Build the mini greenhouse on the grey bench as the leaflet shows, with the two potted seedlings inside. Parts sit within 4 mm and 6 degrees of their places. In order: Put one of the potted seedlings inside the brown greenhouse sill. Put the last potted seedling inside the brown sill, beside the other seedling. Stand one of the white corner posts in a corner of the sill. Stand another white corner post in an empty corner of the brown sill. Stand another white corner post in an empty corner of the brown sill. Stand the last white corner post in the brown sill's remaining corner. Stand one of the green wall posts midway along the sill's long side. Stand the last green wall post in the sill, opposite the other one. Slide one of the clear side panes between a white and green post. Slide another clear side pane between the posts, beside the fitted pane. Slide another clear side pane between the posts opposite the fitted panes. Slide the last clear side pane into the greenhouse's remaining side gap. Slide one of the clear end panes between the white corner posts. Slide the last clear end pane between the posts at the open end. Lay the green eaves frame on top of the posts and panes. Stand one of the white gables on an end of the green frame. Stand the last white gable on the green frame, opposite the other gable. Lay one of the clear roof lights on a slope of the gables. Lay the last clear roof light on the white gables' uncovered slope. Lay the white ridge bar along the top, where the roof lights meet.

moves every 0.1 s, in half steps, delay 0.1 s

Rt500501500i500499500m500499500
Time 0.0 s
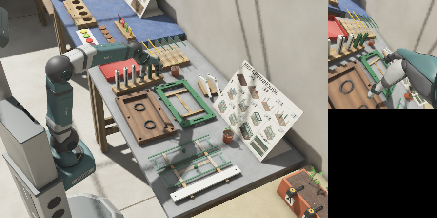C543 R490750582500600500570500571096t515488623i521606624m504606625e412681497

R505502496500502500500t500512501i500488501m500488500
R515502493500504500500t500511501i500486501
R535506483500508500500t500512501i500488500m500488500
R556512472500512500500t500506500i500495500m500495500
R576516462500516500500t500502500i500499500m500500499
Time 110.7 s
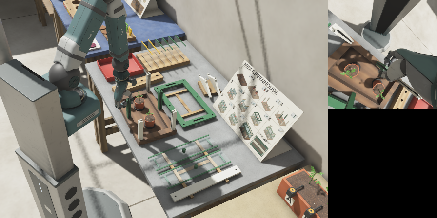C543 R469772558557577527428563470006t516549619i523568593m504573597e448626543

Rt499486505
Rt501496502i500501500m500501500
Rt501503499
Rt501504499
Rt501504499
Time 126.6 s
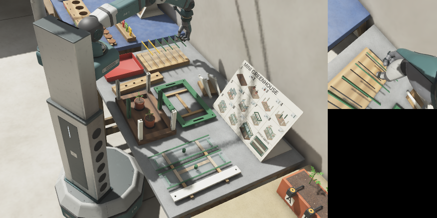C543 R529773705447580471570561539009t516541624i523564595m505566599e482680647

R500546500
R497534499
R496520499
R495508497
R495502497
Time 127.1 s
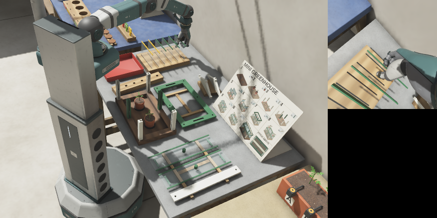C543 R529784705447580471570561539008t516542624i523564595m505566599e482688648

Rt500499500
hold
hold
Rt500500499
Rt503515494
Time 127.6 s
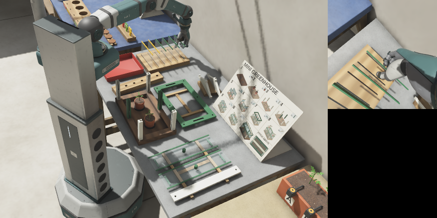C543 R528784705447580471570560539009t516541624i523564595m505566599e482687648

Rt503516493
Rt503515493
Rt503514491
Rt503514491
Rt503513490
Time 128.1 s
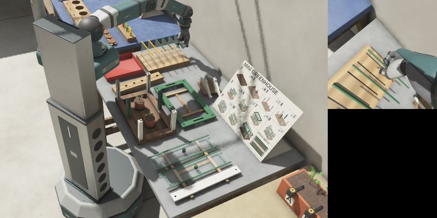C543 R528784705447580471570560539000t519558616i523564595m505567599e482687648

Rt503513490
hold
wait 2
R502496499
R502490499
R500482500
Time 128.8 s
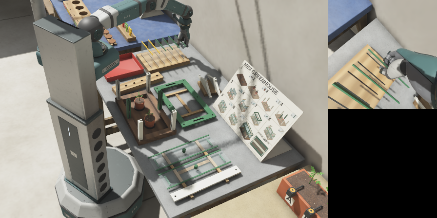C543 R528784705447580470570561539000t519560615i523565594m505568599e482687648

R501476502
R501466502
R499456498
R498440494502498499500
R496426489
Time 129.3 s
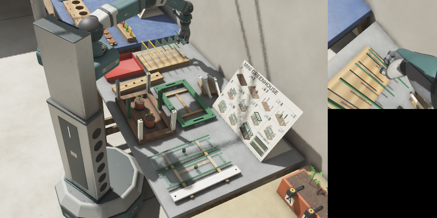C543 R528777705447580471570560539000t520560614i523565594m505568599e482680647

R494412481500498500500
R491408471
R489412457500496500500
R483426445500494500500
R478448429498494501500
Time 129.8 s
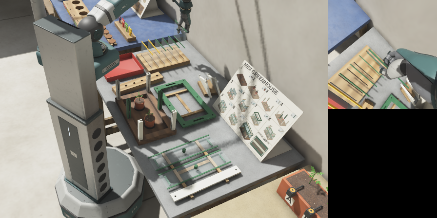C543 R526754698449580470569559541000t520560614i523565594m505568599e478658642

R473468414498492501500
R471482404498492501500
R470488396498492501500
R470490396498494501500
R468492397498494501500
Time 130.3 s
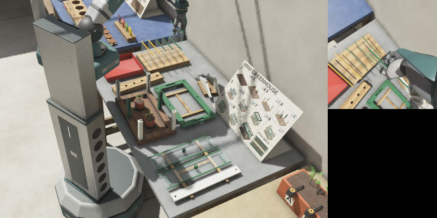C543 R519746675451581467567559545000t520560614i523565594m505568599e472636628

R468492397
R468492397498496501500
R468492397
R469492399
R469492399
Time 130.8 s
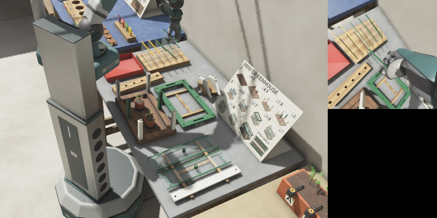C543 R510744647452581465565559548000t520560614i523565594m505568599e465623613

R469490399
R469490399500504500500
R469492399500506500500
R469492401500506500500
R472492402498508501500
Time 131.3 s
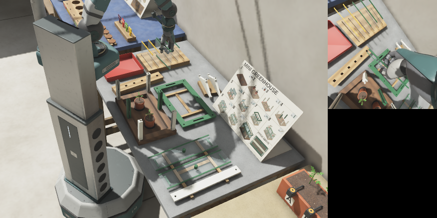C543 R501741620452581466567559546000t520560614i523565594m505568599e456615599

R469492401499512503500
R471494404501514502500
R478504421500512500500
R484514440500510500500
R491518463
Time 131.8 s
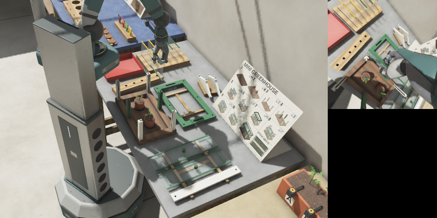C543 R492740595448581471571559538000t520560614i523565594m505568599e448611589

R497518482500502500500
R500512494
hold
hold
hold
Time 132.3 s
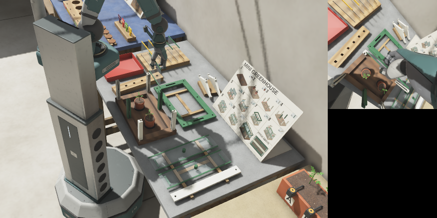C543 R491744590448581473572559536000t520560614i523565594m505568599e450611588

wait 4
R500502500501498502500
R501506502
R503510501501498502500
R502510499
R500510500
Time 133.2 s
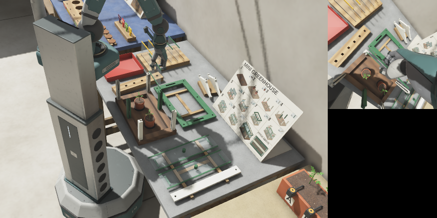C543 R491745590447580472571560537000t520560614i523565594m505568599e452612588

R500510500500500500500
R500512500
R500512500
R500512500
R500510500
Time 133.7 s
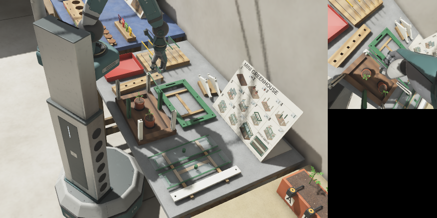C543 R491749590447580472571560537000t520560614i523565594m505568599e455613588

R500510500
R500510500
R500510500
R500506500
R500502500
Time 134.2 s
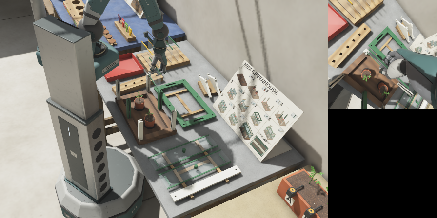C543 R491751590447580472570560537000t520560614i523565594m505568599e458615588

hold
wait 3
R500510500
R501522502
R501536502
R501544502
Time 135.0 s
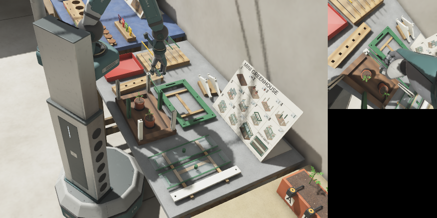C543 R491754590447580472571560537000t520560614i523565594m505568599e461616588

R500548500
R500548500
R500550500
R498550501
R498548501
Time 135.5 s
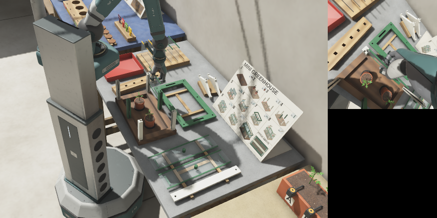C543 R491767590447580472570560537000t520560614i523565594m505568599e474624589

R501544502
R501534502
R498526501
R498516501
R500510500
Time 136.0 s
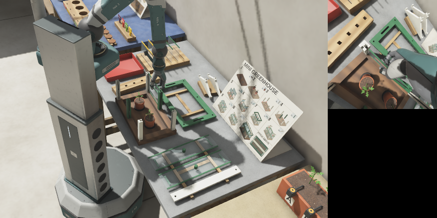C543 R491778591447580472570560537000t520560614i523565594m505568599e483632590

hold
hold
R500500500
hold
hold
Rt501484508i500499500m500499500
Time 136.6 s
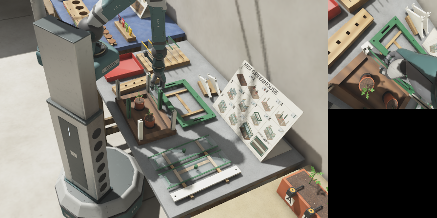C543 R491779591447580472571560537000t520560614i523565594m505568598e484633590

hold
Rt502484507
Rt501484506i500501500m500501500
Rt499493503
Rt497499500
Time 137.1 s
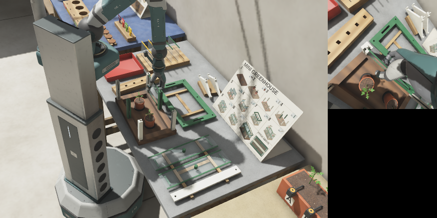C543 R491779591447580472571560537012t521539624i523565594m505567599e484633590

Rt496502499
Rt498502499
Rt499503499
Rt499503499
Rt499503499
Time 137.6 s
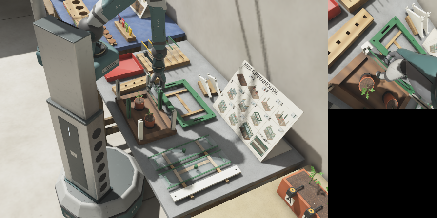C543 R491779591447580472571560537010t518542623i523566594m505568599e484633590

hold
Rt499499501
R500498500t499499501
R503494501
R503484501t499499500
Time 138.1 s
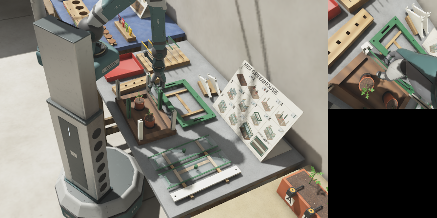C543 R491779591447580472571560537009t516542623i523566594m505568599e484633590

R503470501
R503450501
R501434504
R502430514500498500500
R507436529501496502500
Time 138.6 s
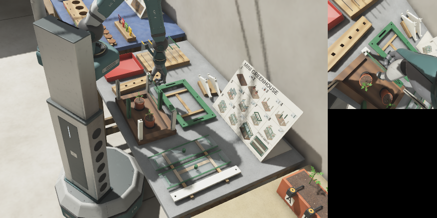C543 R492766592447580472571560537010t515541623i523566594m505568599e475625590

R514458552501492502500
R519478574500490500500
R521494590500488500500
R524502597500490500500
R522506600501492502500
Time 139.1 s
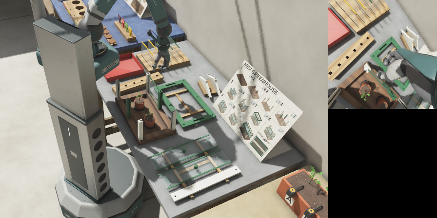C543 R496758609450580467567560544010t515541623i523566594m505568599e467620598

R523506602500492500500
R525506601
R523506602500498500500
R524508604
R524508604
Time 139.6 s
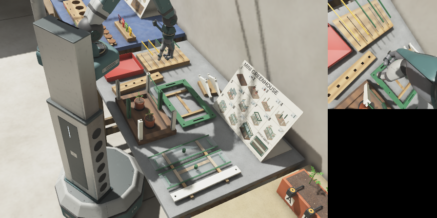C543 R503760637451579464564561547010t515541623i523566594m505568599e470626612

R524506604
R524504604501504497500
R525504601
R523506602502506499500
R524506604500508500500
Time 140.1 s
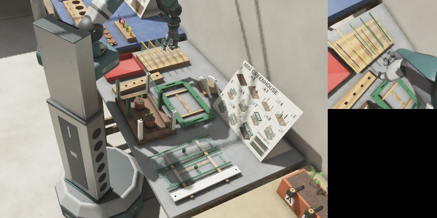C543 R510761665450580465565560546010t515541623i523566594m505568599e473636626

R524506604500508500500
R523506602502508499500
R522508598501508497500
R518512585502508499500
R514518567502506499500
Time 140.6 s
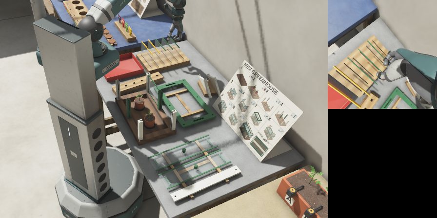C543 R516763692448580469568561540010t515541623i523566594m505568599e475651640

R510520541502504499500
R506518519
R502510506
hold
hold
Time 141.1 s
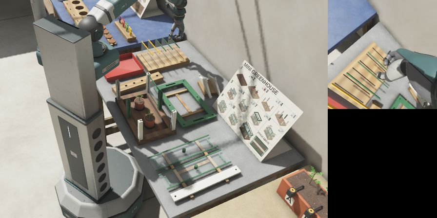C543 R518767700447580471570560539010t515541623i523566594m505568599e477661645

hold
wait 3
R503508501t501502499
R504518501
R504536501
R503550501t501501499
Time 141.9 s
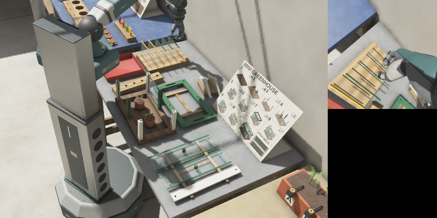C543 R518769700447580471570560539009t516543623i523566594m505568599e477662645

R501560502
R501558502
R497544499t501501500
R497528499
R495514497
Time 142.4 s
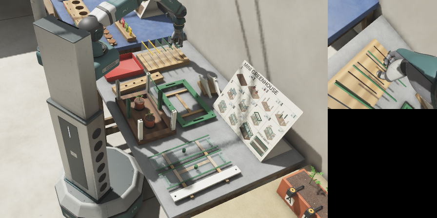C543 R518783700447580470570560539008t517544622i523566594m505568599e479672648

R495504497
hold
hold
hold
hold
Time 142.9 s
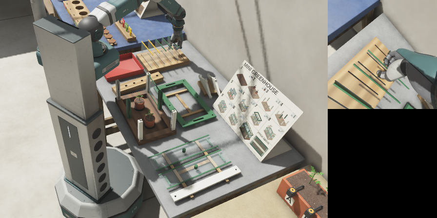C543 R518784700448580471570560539007t518545622i523566594m505568599e479673648

Rt502509497
Rt503515493
Rt503515492
Rt503514492
Rt503513491
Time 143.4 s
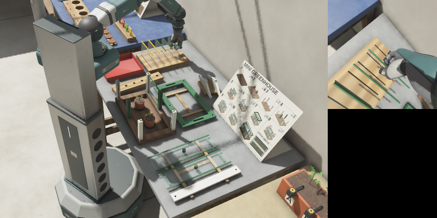C543 R518784700448580471570560539000t520559615i523566594m505568599e479673648

Rt503513491
Rt503513490i500499500m500499500
R500500500
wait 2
R500496500
R500492500
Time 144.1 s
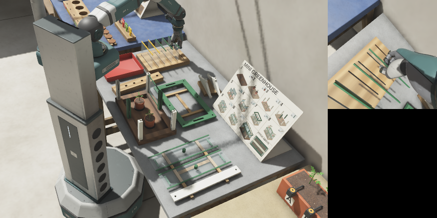C543 R517784700447580470570560539000t521561614i523567593m505569598e479672648

R502484499
R502476499
R502468499
R502458499
R503446489
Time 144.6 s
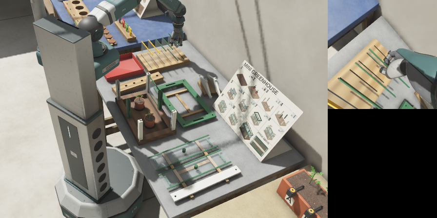C543 R518778700448580471570560539000t521561614i523567593m505569598e478669647

R505434475
R511424461500498500500
R515420447
R515424435498498501500
R515432426498498501500
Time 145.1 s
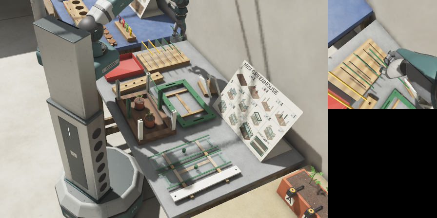C543 R520759690448580471570560540000t521561614i523567593m505569598e477653640

R515446420498496501500
R515462412
R512476402498496501500
R509484399
R506490396498496501500
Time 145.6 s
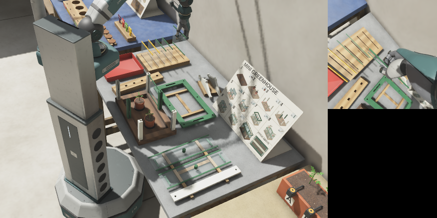C543 R523748666449580469568560542000t521561614i523567593m505569598e475637626

R503492394
R503492394
R501492395
R501494395
R502494397
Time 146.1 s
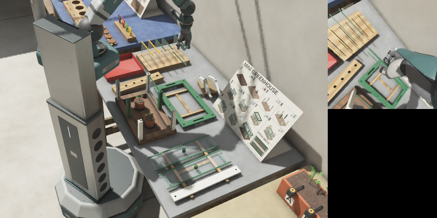C543 R524746637449580468568560542000t521561614i523567593m505569598e474628611

R497492396
R493492397501500502500
R487492397
R481492397
R477492398500502500500
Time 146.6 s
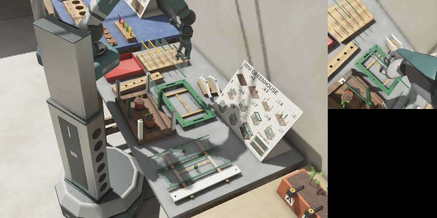C543 R521744609449580468568561542000t521561614i523567593m505569598e471623598

R478492400
R478490400501502502500
R478490400501504502500
R478492400501504502500
R478492400500504500500
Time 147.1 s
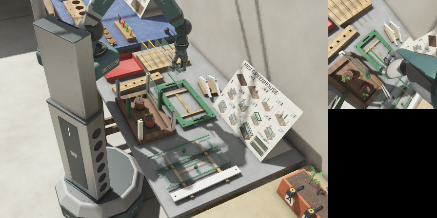C543 R515742582447579470569561540000t521562613i523567593m505569598e465618586

R476494403500506500500
R478496408
R479504425500504500500
R483514445
R490520468
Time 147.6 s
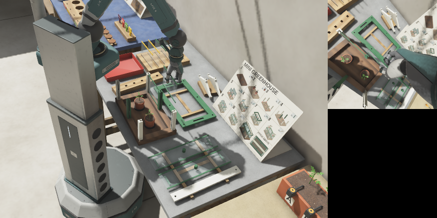C543 R508742558446580472570561537000t521562613i523567593m505569598e461617576

R497518484
R501510496500500500500
R500504500
hold
hold
hold
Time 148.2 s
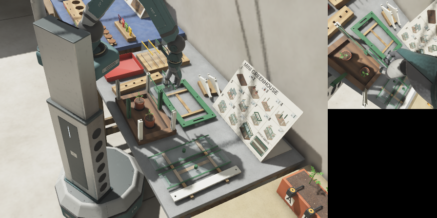C543 R507745555446579472570561537000t521562613i523567593m505569598e463618573

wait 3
R499502498500498500500
R499506498
R499510498500498500500
R500510500
R500510500
R500512500
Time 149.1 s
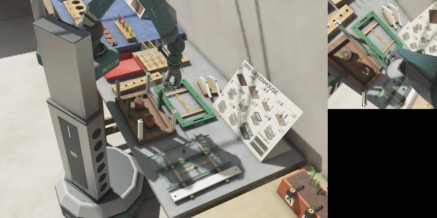C543 R507747555446579472570561538000t521562613i523567593m505569598e464619573

R500512500
R500510500
R498510501
R498510501
R500510500
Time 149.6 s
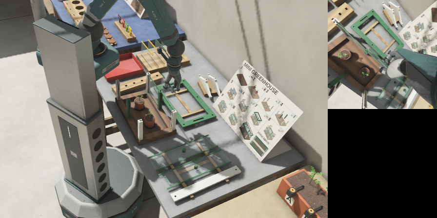C543 R507750555446579472570561538000t521562613i523567593m505569598e466620572

R502508499
hold
hold
hold
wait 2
R499510503
